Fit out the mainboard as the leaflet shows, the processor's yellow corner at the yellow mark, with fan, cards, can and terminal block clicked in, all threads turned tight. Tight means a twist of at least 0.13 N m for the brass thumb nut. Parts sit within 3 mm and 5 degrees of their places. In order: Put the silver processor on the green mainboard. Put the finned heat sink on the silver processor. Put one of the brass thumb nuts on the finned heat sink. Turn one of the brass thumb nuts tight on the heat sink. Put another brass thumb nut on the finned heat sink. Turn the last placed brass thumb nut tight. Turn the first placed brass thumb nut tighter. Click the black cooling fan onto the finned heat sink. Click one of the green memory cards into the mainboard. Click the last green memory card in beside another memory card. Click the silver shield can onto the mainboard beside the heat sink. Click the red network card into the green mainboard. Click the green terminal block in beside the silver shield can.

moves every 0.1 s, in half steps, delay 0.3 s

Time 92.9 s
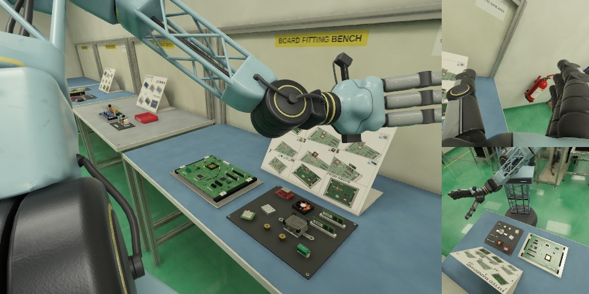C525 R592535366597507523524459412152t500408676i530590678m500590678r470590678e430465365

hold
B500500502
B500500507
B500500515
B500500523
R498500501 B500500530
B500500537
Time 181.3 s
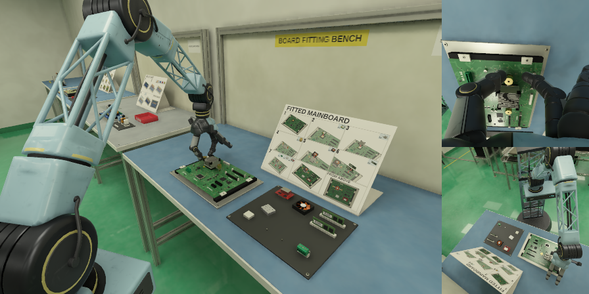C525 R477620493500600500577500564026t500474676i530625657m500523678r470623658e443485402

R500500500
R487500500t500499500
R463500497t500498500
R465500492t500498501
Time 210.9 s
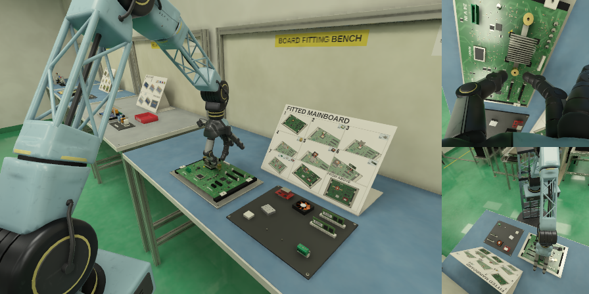C525 R494614471499600500565500576029t500473676i530624657m500525678r470625657e451476388

hold
R500510500499488498500
R501520502499476498500t500504499i500499500m500494498r500499501
R501524502500470500500t500501500i500500499m500499500r500500499
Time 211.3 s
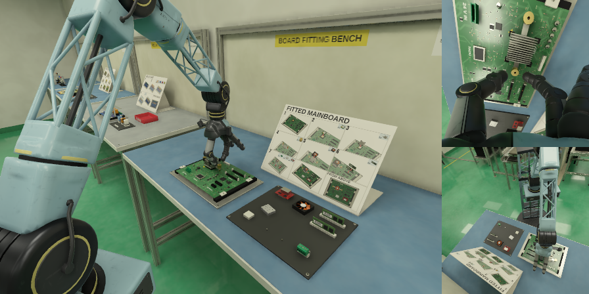C525 R494614471499600500565500576029t500473676i530624657m500525678r470625657e451476388

R500520500501472502500t500503499i500500499m500496499r500499500
R499516498500480500500t500508498i500499500m500489497r500497503
R500512500500490500500t500502501i500505496m500499501r500501499
Rt500503501m500498501r500501499
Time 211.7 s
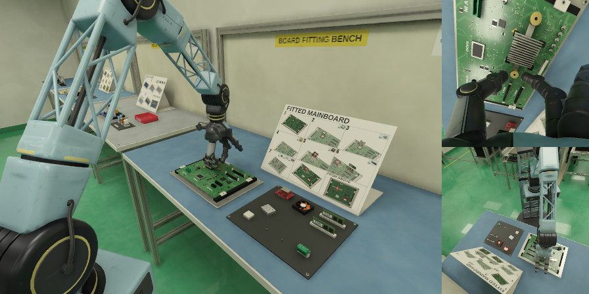C525 R494618471500600500552500585024t500474675i530620661m500522677r470623658e454477389

Rt500498501m500502502
Rt500511496i500502498m500483493r500501499
R500500500t500523490i500497503m500467483r500499501
Rt500530485i500493506m500459475r500495504
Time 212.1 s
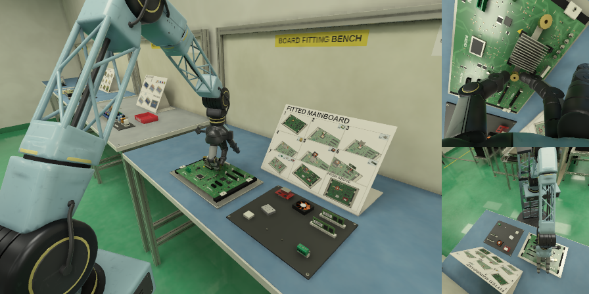C525 R494620471500600500546501589018t500478676i530621660m500518678r470621661e454478390

R500498500500504500500t500528486i500492507m500461477r500493505
R500498500502522499500i500491506r500493505
R502498499500544500500i500493505r500496503
R500498500500556500500i500492505r500499500
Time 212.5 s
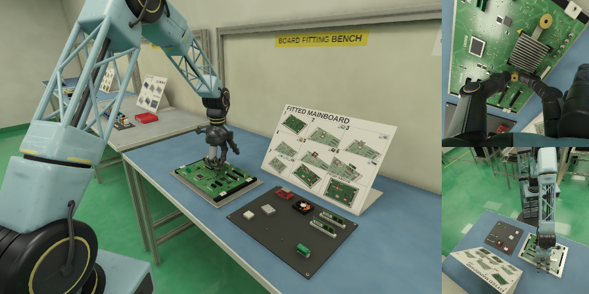C525 R494620471500600500547500589010t500481674i530618663m500514676r470616665e454478390

R500498500500558500500t500527487i500492505m500461477r500501499
R500498500500558500500
R502498499500558500500i500495503r500496503
R502498499500558500500i500496502r500494503
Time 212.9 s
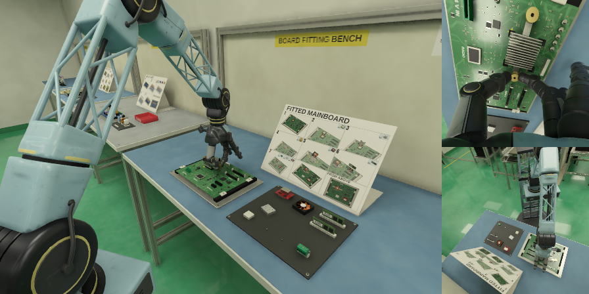C525 R494620471500600500571500570010t500481674i530608670m500514676r470608670e451478391

R500498500500554500500r500496502
R500498500500536500500i500497501r500500499
Ri500497501r500497501
Ri500497501r500495502
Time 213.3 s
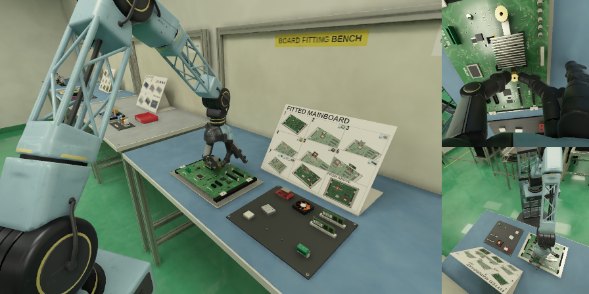C525 R494620471500600500593500536010t500481674i530601674m500514676r470604673e446479393

Ri500496502r500493503
Rt500521491i500498501m500469484r500496502
Rt500507498i500501500m500489496r500502499
Rt500499500i500502499m500500501r500504498
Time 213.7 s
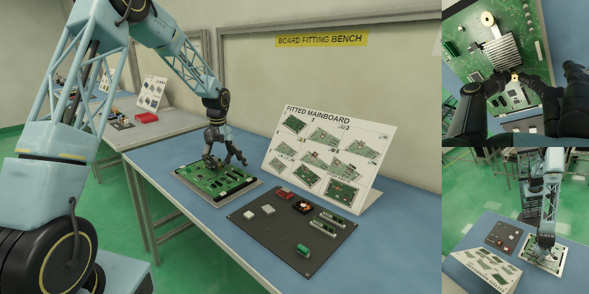C525 R494620471500600500596500527010t500481674i530597675m500514676r470600674e446479394

Rm500501500r500504498
Rt500500499
Rt500500499m500500499
Rt500498499m500501499
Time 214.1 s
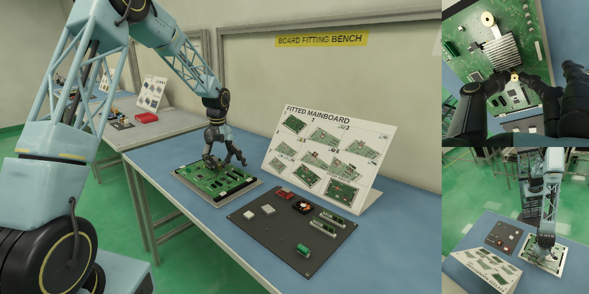C525 R494620471500600500596500526014t500479675i530598675m500516677r470601673e446478394

Rm500501499
Rm500501499
Rt500499500
R500500500500494500500
R500500500500460500500
R500500500500424500500i500504498m500501501r500503498
R500500500500404500500t500499501i500515491m500503501r500513492
R500500500500400500500i500516490m500504502r500514491
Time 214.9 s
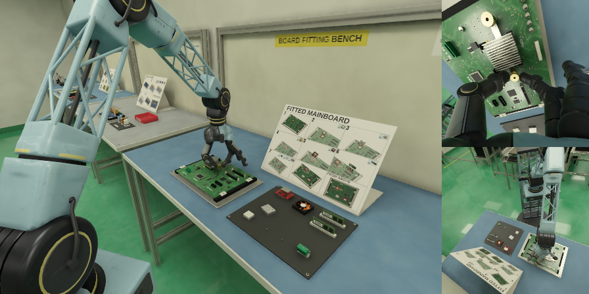C525 R494620471500600500595500530018t500477674i530598675m500518676r470602673e447478393

R500500500500418500500t500500502i500523484m500501502r500520486
R500498500500456500500t500502501m500498501
R500498500500486500500t500503501
Rt500505500m500495500
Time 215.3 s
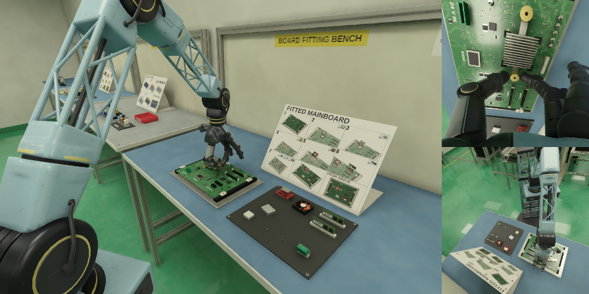C525 R494620471500600500556500583021t500476675i530611667m500520677r470613666e454478390

Rt500505500m500496500
Rt500501500m500496500
Rt500504499m500495498
Rt500515494i500497502m500478490r500497502
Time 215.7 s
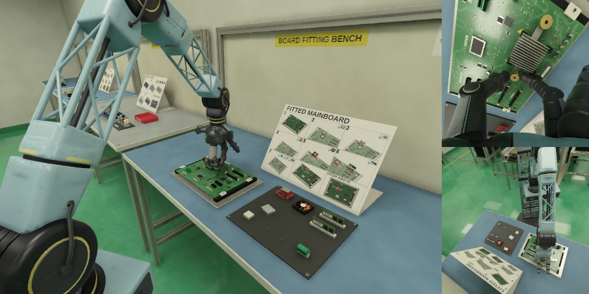C525 R494620471500600500546500589015t500479676i530625657m500517678r470625657e454478389

Rt500526487i500493506m500463479r500493506
Rt500530484i500492507m500458474r500492507
R500500500500512500500i500492506r500492506
R501500502500532500500t500529485i500492506m500458474r500492506
R501498502500550500500i500492506r500492506
R501498502500558500500i500492505r500492505
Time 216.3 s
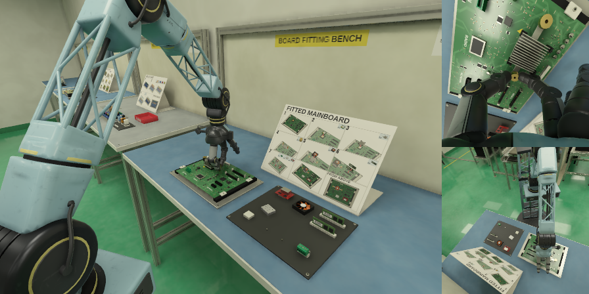C525 R494620471500600500546500589010t500481675i530618663m500514677r470618662e454478390

R501498502500560500500i500492505r500492505
R501498502500560500500i500495503r500495503
R503500501500560500500i500494503r500494503
R502498499500560500500
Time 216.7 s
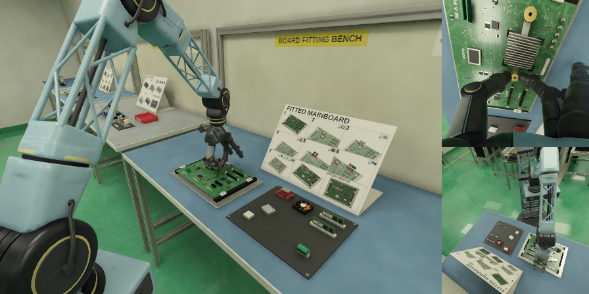C525 R494620471500600500573500568010t500481675i530608670m500515677r470608670e450478391

R501498502500550500500
R501500502500528500500i500495502r500495502
Ri500495502r500495502
hold
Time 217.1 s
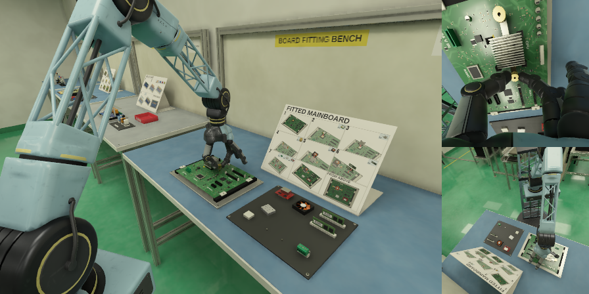C525 R494620471500600500594500533010t500481675i530601673m500515677r470601673e446478393

Ri500496502r500496502
Rt500517493i500499501m500475488r500499501
Rt500502499i500501499m500497499r500501499
Rt500499500m500500501
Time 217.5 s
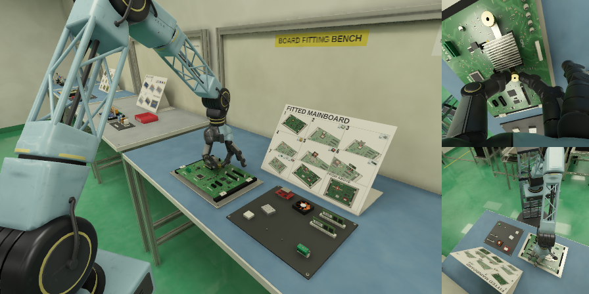C525 R494620471500600500596500527011t500481675i530595676m500515677r470595676e446479394

Ri500502499m500501500r500502499
R500500500t500500499
Rm500501499
Rt500497499m500504499
Rt500497500
Rt500496500m500503500
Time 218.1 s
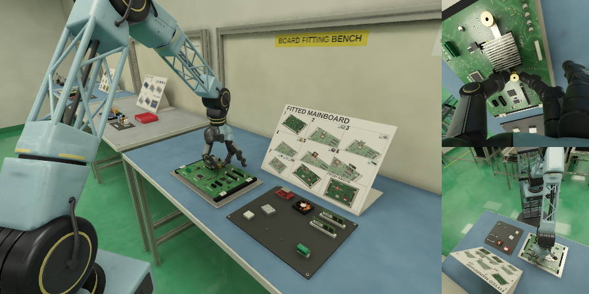C525 R494620471500600500596500526016t500478675i530598675m500517678r470598675e446479394

R498500501
R498500501500482500500
R498500501499446498500
R500500500499414498500i500502499r500502499
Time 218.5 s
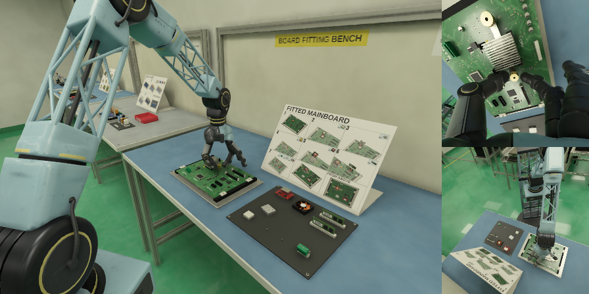C525 R494620471500600500597500526022t500475675i530598675m500520677r470598675e446479394

R502500499500400500500t500501500i500514492m500502500r500514492
R502500499500402500500t500499501i500527482m500501501r500527482
R500498500500432500500t500503501m500497501
R498498501500470500500t500503501
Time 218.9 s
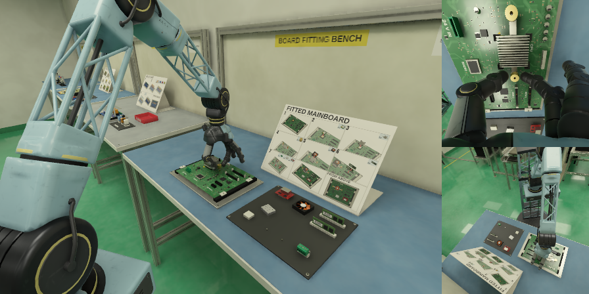C525 R494620471500600500571500571023t500474675i530601673m500521677r470601673e451478391

Rt500505500m500495500
Rt500505500i500501499m500495500r500501499
Rt500505500m500495500
Rt500500499m500495500
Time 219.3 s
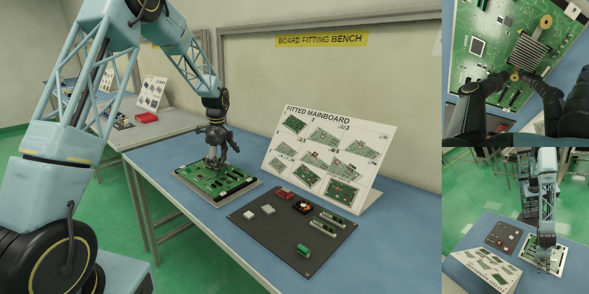C525 R494620471500600500545500589018t500477676i530624657m500518678r470624657e454478390

Rt500509496i500499501m500486494r500499501
Rt500520491i500495504m500470484r500495504
Rt500531485i500493506m500457472r500493506
R500500500500502500500i500492506r500492506
R502498499500520500500i500492506r500492506
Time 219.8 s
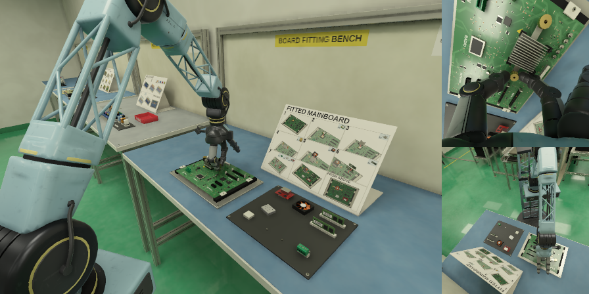C525 R494620471500600500546500589012t500479675i530623658m500514678r470623658e454478390

R502498499500542500500i500492506r500492506
R502498499500554500500i500492505r500492505
R502498499500558500500i500492505r500492505
R500498500500558500500i500492505r500492505
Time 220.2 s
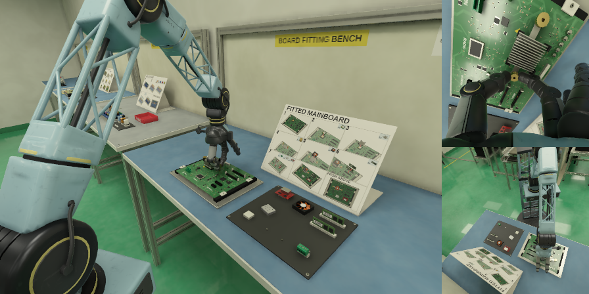C525 R494620471500600500558500582011t500480675i530614666m500514677r470614666e453478390

R498498501500558500500i500492505m500459474r500492505
R498498501500558500500i500492505r500492505
R498498501500556500500
R498500501500540500500
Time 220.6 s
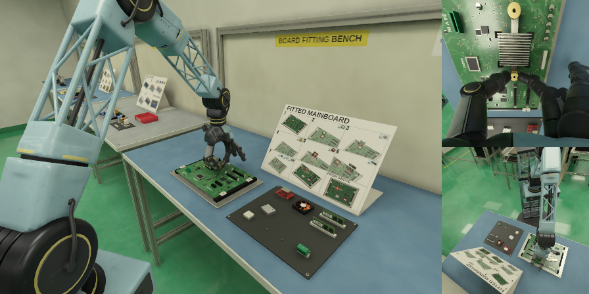C525 R494620471500600500586500552010t500480675i530604672m500513677r470604672e449478392

hold
hold
Rt500525488m500464479r500499500
R500498500t500511496m500484493
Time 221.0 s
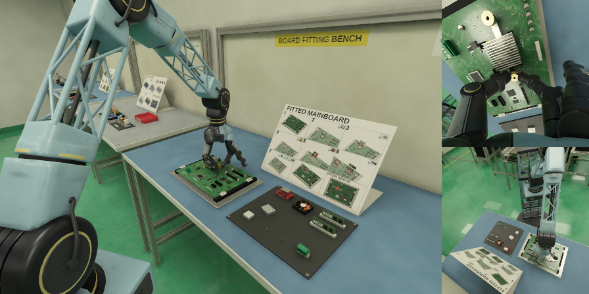C525 R494620471500600500596500527010t500480675i530599675m500514677r470599675e446479394

Rt500499500m500499500r500501500
Rm500501500r500501500
Rt500499500
Rm500500499
Rt500498499m500501499
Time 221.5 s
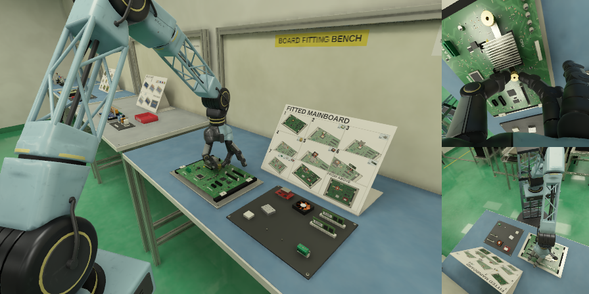C525 R494620471500600500596500527014t500478676i530599675m500516678r470599675e446478394

Rt500496499m500503499
Rt500495500m500503500
Rt500496500
R500500500500498500500t500497500m500501500
R500500500500470500500
R498500501500430500500
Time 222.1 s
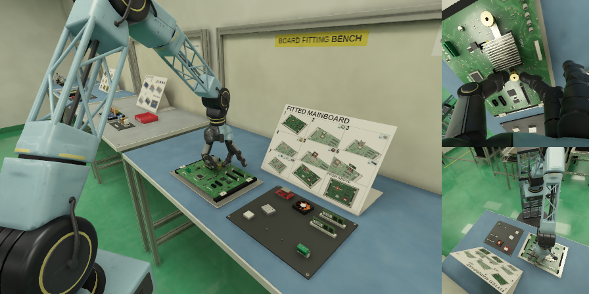C525 R494620471500600500596500526021t500475675i530599675m500519677r470599675e446479394

R500500500500406500500t500500501i500509495m500502500r500508495
R500500500500400500500t500502501i500515491m500503501r500517489
R500500500500412500500t500500501i500525482m500500501r500525482
R500500500500446500500t500504500m500497501
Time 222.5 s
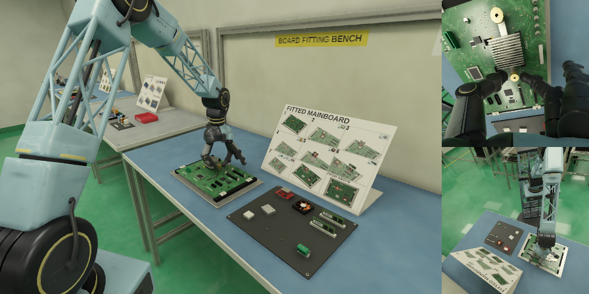C525 R494620471500600500583500555023t500473675i530599675m500519677r470599675e450478392

Rt500505500
Rm500495500
Rt500504500m500495500
Rt500504500m500495500
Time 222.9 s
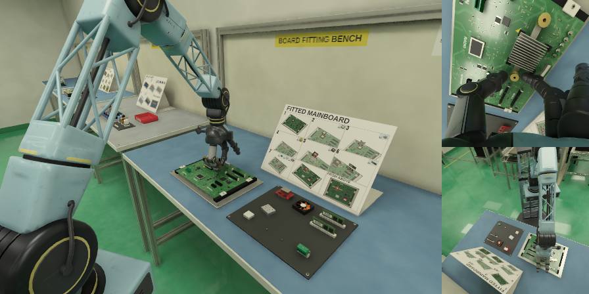C525 R494620471500600500546500589022t500475676i530622659m500519678r470622659e454478390

Rt500501500m500498499
Rt500512495i500496504m500480491r500496504
Rt500523489i500493506m500465480r500493506
Rt500529485i500493506m500457473
R500498500500506500500i500492506r500492506
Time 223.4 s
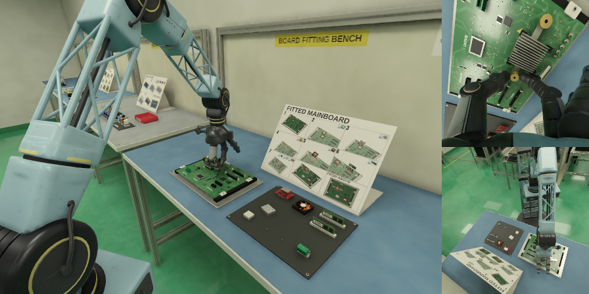C525 R494620471500600500546500589014t500479676i530625657m500516678r470625657e454478390

R500498500500528500500t500528486i500492506r500492506
R500498500500548500500i500492506r500492506
R500498500500558500500i500492505r500492505
R500498500500558500500i500492505r500492505
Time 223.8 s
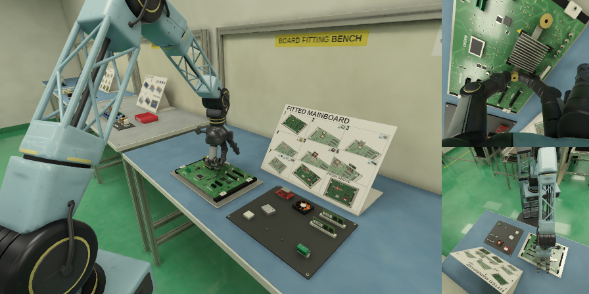C525 R494620471500600500549500587010t500480675i530617664m500514677r470616664e454478390

R500498500500558500500i500492505r500492505
R497498504500558500500i500492505r500492505
R495498504500558500500i500492504m500459475r500493504
R497498504500552500500
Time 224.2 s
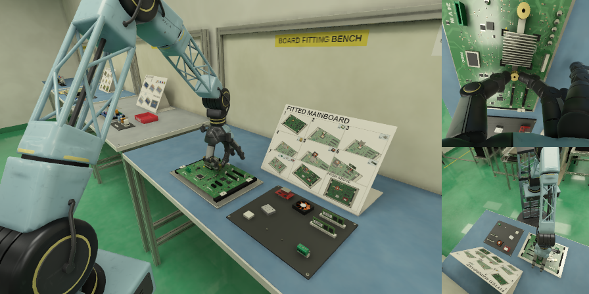C525 R495620470500600500579500561010t500480675i530607670m500513677r470607670e449478392

R497498504500532500500
Ri500496501r500498501
hold
R500498500
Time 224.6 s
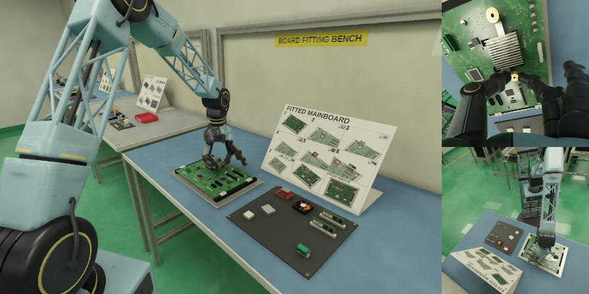C525 R494620471500600500596500528010t500481675i530598675m500514677r470599675e446479394

Rt500519492m500471485
Rt500505498i500501500m500493497r500501500
Rt500499500i500502500m500500501
Rm500501500
Rt500499500
Rm500500499
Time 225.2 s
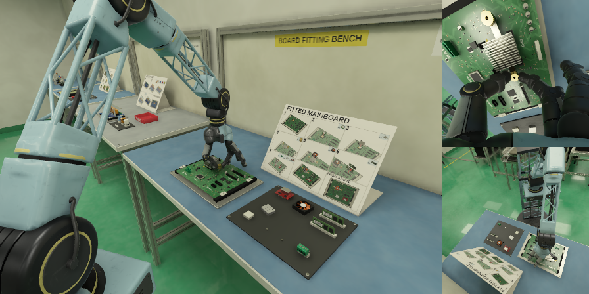C525 R494620471500600500596500527012t500480675i530595676m500515677r470599675e445479394

Rt500497500m500502499
Rt500493500i500511494m500508500r500510494
Rt500492500i500517490m500510500r500512493
Rt500491500i500521487m500507500r500519487
R500496500500496500500i500516489m500502500r500514489
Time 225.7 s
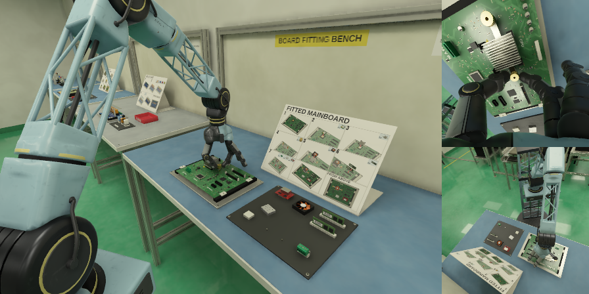C525 R494620471500600500596500526019t500476675i530598675m500518677r470601675e446479394

R500486500500484500500t500495501i500512491r500510492
R500474500500472500500i500507494r500509492
R498468501500466500500t500501501i500505496r500508493
R500472500500468500500t500504500i500502498r500508493
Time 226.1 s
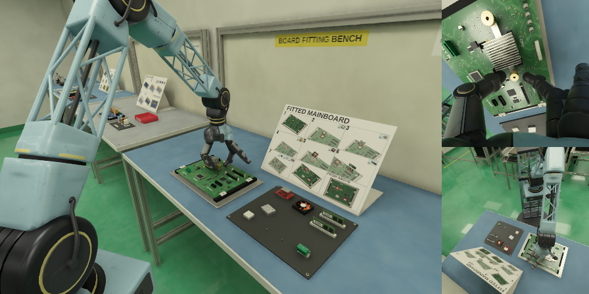C525 R494619471500600500595500531033t500468675i530620662m500525677r470616665e446478393

R500484500t500506500r500505496
R502494499498494501500r500505496
R500500500
R500502500500500500500
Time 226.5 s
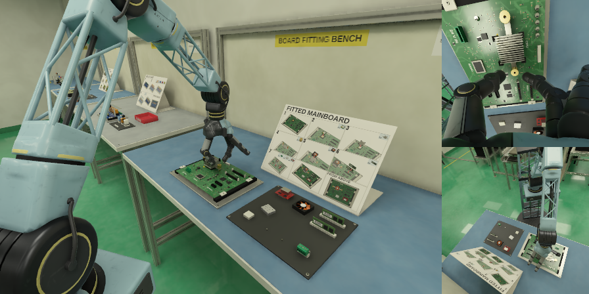C525 R494614471500600500587500549031t500470676i530624658m500524677r470622660e447476389

R500500500
Rr500502498
hold
hold
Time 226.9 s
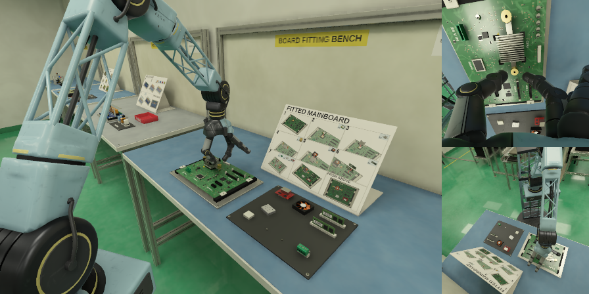C525 R494614471500600500587500549028t500473676i530624657m500524677r470623659e447476390

Rt500495502i500498502m500506502r500499500
Rt500477506i500489509m500524506r500492506
Rt500457506i500477516m500541505r500483512
Rt500443500i500475517m500555500r500476514
Rt500454496i500477513m500542496r500484509
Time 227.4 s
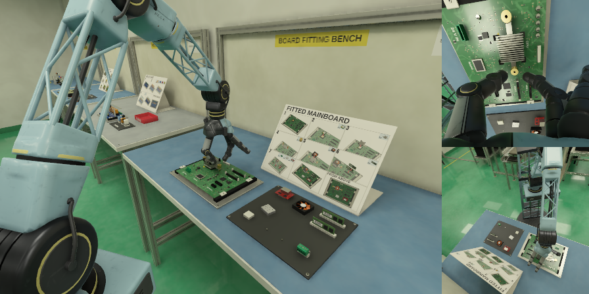C525 R494614471500600500587500549039t500468678i530622659m500531680r470618663e447476390

Rt500472494i500485507m500527495
Rt500483494m500513496r500501498
Ri500496501r500505497
Rt500496498m500502499r500500498
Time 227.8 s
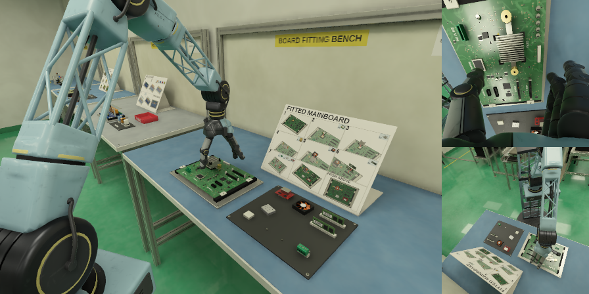C525 R494614471500600500587500549146t500415679i530595677m500584680r470590680e447476390

R501496497t500502499i500495500m500496499r500497497
R505490496502500499500t500507500i500492500m500492500r500493498
R512484488507500497500t500509500i500490500m500490500r500492498
R519484480514500493500t500511500i500490500m500490500r500492499
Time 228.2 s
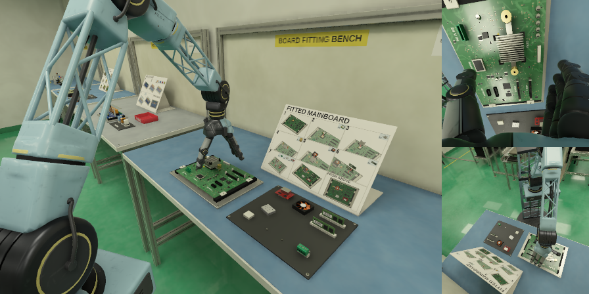C525 R494614471500600500587500549152t500409676i530589678m500588678r470587680e447476389

R527486472520500491500t500509500i500490500m500490500r500491500
R533488467523498487500t500508499i500489499m500489499r500490499
R540490459524498484500t500506499i500489499m500489499r500490499
R547492454524500484500t500506500i500489500m500489500r500490500
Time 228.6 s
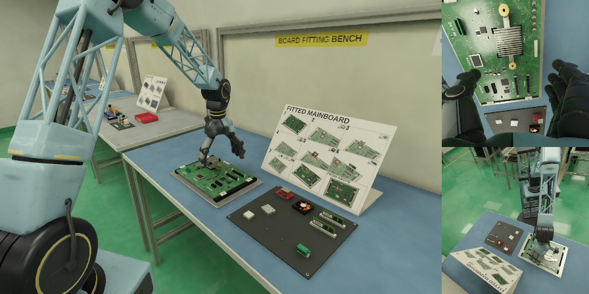C525 R498611468504600509587492549132t500421677i530576678m500575678r470577679e447471383

R552494451520500486500t500507500i500489500m500489500r500490500
R554496450514498487500t500508499i500489500m500489500r500489500
R552498451506498490500t500509500i500488500m500488500r500488500
R552498451501500493500t500509500i500488500m500488500r500489500
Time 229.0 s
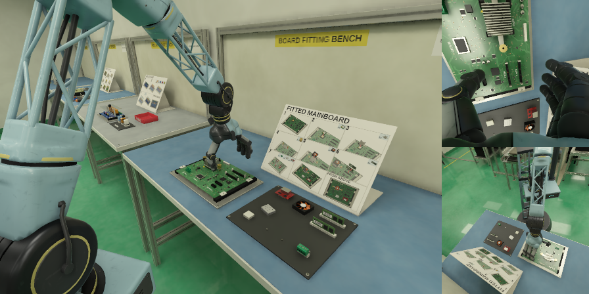C525 R507609459514596524585475547112t500427676i530563678m500562678r470565678e448465371

R555500452497500495500t500510500i500488500m500488500r500489500
R556500451t500510500i500489500m500490500r500488500
R555502452496500497500t500510500i500495500m500495500r500495500
R556502451496500495500t500510500i500496500m500496500r500495500
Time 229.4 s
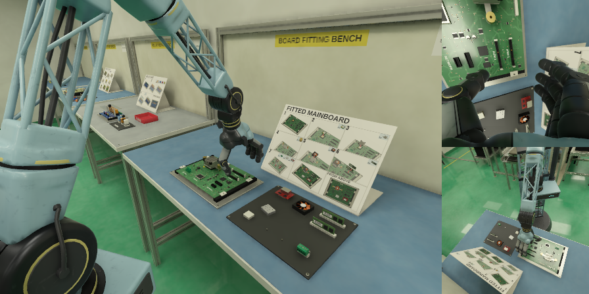C525 R519609449519594527583470547089t500437676i530549678m500549678r470551678e451463366

R555504452496498495500t500510500r500496500
R555504452496498495500t500511500
R555504452t500502500i500498500m500498500r500498500
R553506453496500497500t500500499i500500501m500500501
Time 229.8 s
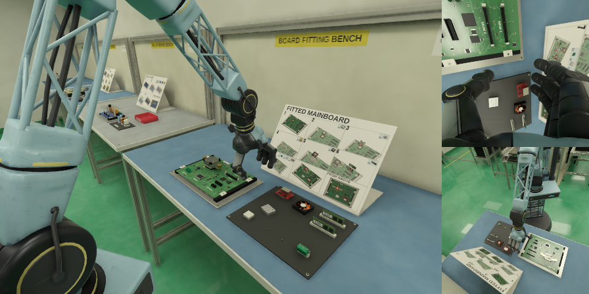C525 R530609439521594525581469549072t500448676i530543678m500542678r470544678e456463363

R555506452496500495500t500502500i500499500m500500501
R556508454t500502500m500499500r500499500
R556510454492500502500t500508499i500496499m500496499r500496499
R555512452487500506500t500501500i500499500m500500499r500499500
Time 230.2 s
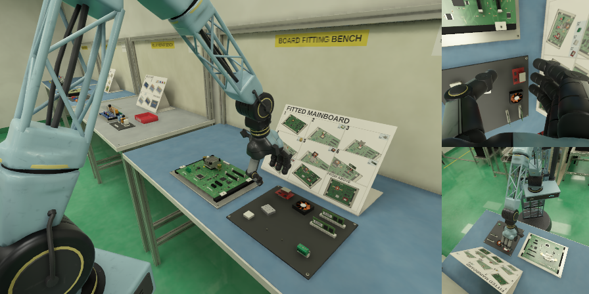C525 R541610429523595523580468550067t500451676i530542678m500542679r470542678e461464360

R555512456484498512500t500502500i500501500r500501500
R555512456482498518500m500502500r500502500
R552516460482500522500i500501500r500501500
R545518465482500522500
